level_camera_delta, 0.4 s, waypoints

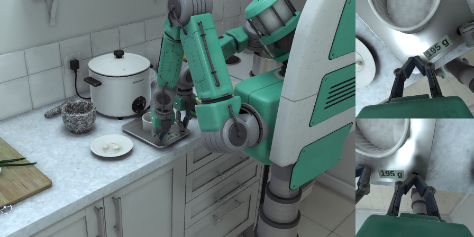R 34 822 1441, 0 100 0, 78 0 62, 0. L -48 830 1366, -9 97 24, 94 0 34, 0. Base. Camera 860, 1 48 88, 100 -2 0

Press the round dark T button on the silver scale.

R500514500500500500500 L500505501500500500501 B500500500
